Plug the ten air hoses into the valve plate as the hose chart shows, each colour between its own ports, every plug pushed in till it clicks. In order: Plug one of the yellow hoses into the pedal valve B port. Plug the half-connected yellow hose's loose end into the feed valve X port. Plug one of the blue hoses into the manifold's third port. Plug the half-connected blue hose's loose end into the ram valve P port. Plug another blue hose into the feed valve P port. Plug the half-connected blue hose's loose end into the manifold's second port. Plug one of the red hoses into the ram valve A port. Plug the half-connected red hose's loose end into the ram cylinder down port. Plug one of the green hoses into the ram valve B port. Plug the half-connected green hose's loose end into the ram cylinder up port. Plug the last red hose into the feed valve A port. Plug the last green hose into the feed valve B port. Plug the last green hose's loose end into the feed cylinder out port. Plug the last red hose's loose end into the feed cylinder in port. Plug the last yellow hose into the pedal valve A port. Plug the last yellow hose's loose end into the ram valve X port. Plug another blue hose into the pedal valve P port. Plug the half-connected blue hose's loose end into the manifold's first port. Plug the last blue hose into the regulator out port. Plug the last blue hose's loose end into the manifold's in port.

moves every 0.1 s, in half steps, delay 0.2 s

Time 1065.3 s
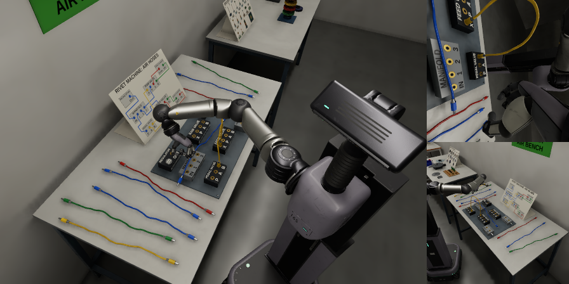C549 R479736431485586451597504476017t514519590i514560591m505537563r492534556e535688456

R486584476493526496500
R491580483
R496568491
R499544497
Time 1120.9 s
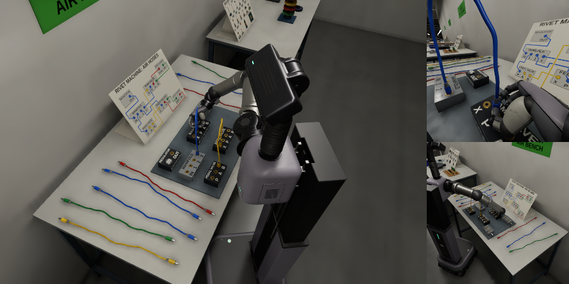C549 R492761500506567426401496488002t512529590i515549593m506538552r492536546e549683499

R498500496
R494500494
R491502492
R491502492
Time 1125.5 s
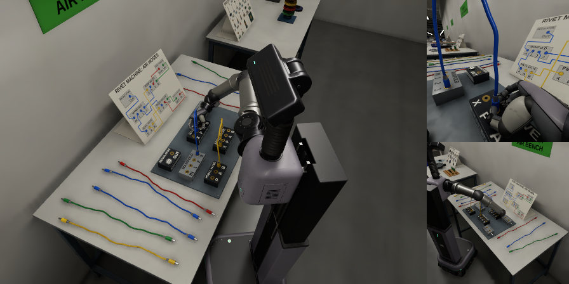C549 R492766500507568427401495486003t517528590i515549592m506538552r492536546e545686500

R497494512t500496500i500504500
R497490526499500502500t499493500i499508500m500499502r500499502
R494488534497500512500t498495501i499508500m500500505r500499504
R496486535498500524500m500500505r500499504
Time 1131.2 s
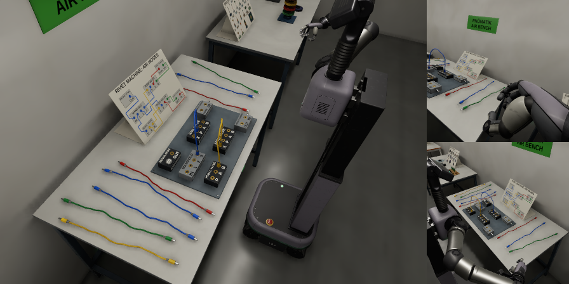C549 R636708626462576448408475530016t514520591i514559592m506537562r492534555e687666573

hold
hold
hold
R489512496489498498500
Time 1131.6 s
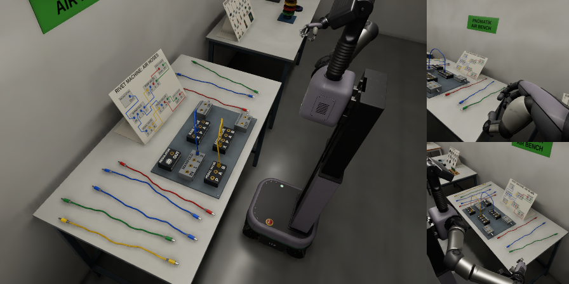C549 R636708626462576448408475530016t514520591i514559592m506537562r492534555e687666573

R480526495478494499500
R466546492461490496500
R450556490451486492500
R438560483444482486500
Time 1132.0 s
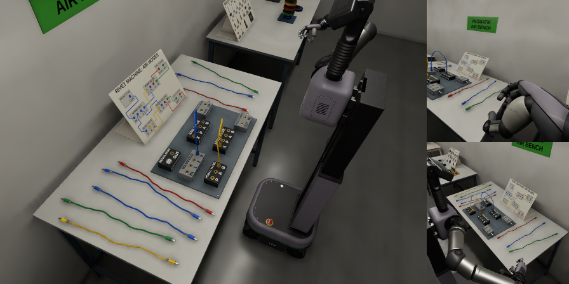C549 R634711625464571439407479530016t514520591i514559592m506537562r492534555e685668577

R429560479442478480500
R422554475442474476500
R418548473447474472500
R415540471451472465500
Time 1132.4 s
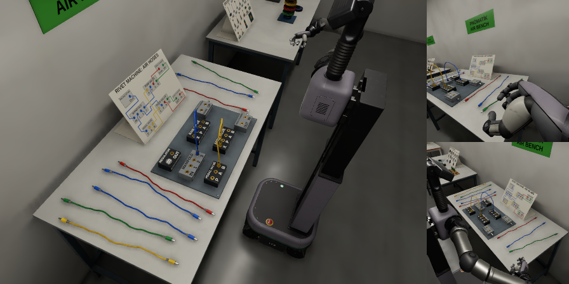C549 R622721621481546413402500521016t514520591i514559592m506537562r492534555e675677587

R412532468456472460500
R411526467462470455500
R410520464468470451500
R410512464473472447500
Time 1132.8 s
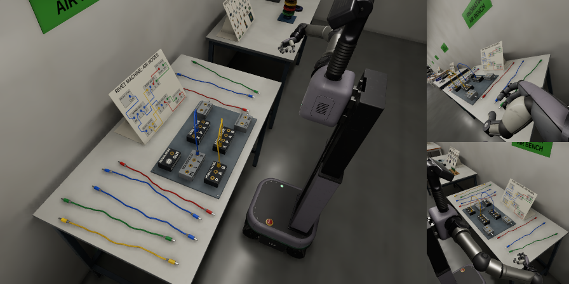C549 R611726616501526404403522505016t514520591i514559592m506537562r492534555e662688594

R413506463479472444500
R423502465486476448500
R436498467492480454500
R444498470496482459500e435506504
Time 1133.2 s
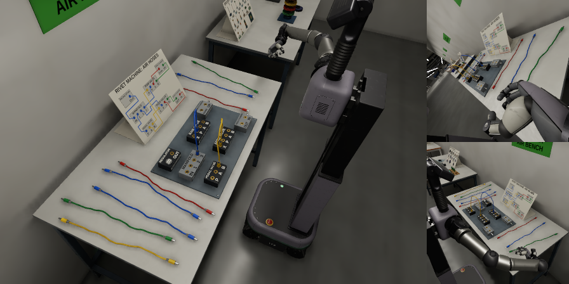C549 R596727610525508403417553483016t514520591i514559592m506537562r492534556e648697597

R445496471499484458500e432486505
R442496469503484455500e425470505
R441492466508484451500e422452503
R439492462513484445500e413444498
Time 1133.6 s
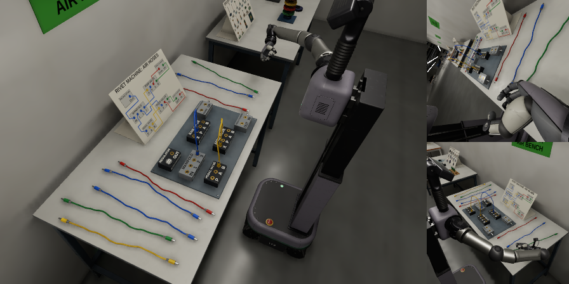C549 R586727605535499406434571475016t514520591i514559592m506537562r492534556e636696598

R438490459519484439500
R438492459527486434500
R439494458531486435500
R444496458537490436500e406448471
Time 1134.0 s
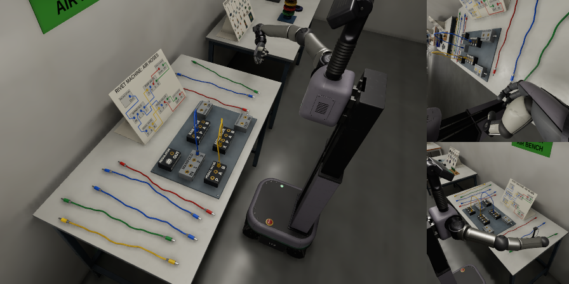C549 R577726600542496409461589478016t514520591i514559592m506537562r492534556e622688597

R446498457542492439500e413444463
R452500458548494442500e424454463
R458504461551496444500
R463510464554498446500
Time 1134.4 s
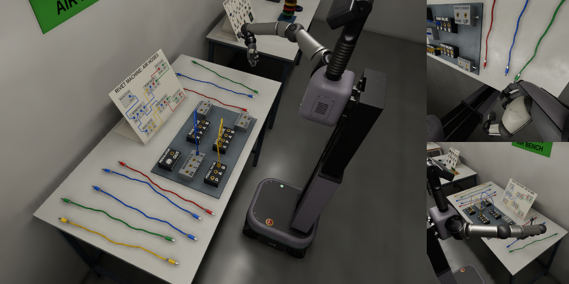C549 R568726594546500411496600498016t514520591i514559592m506537562r492534555e608680592

R468514468560500449500
R472520468564500454500
R478524471566500458500
R482530476568500463500
